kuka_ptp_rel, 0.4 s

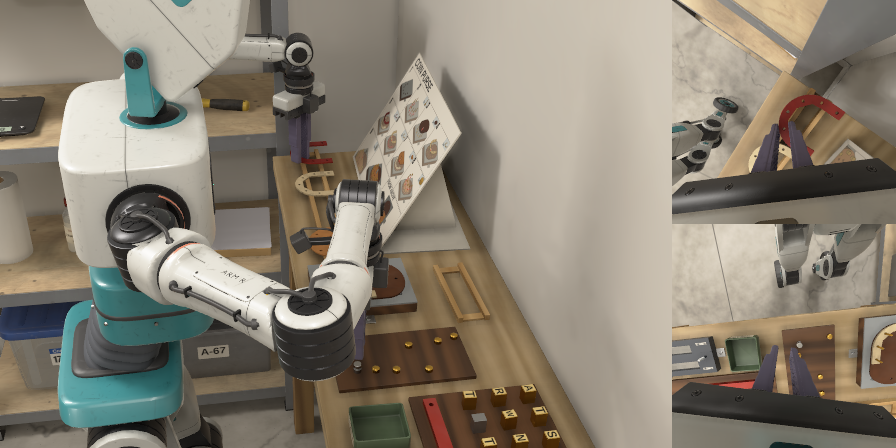R joints 101 58 -96 130 -84 88 -91, 343 -216 97, 0 0 -100, 30 95 0, 22. L joints 94 88 -99 94 90 -85 -45, 380 540 44, 0 0 -100, 78 63 0, 17. Torso joints 385. Base. Camera 102 -1215 957, 17 83 -53, 98 -20 0

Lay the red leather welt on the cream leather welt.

L: PTP_REL {A1 1.20, A2 -1.01, A3 4.18, A4 10.09, A5 0.78, A6 -5.28, A7 11.10}
L: GRIP(0.5)
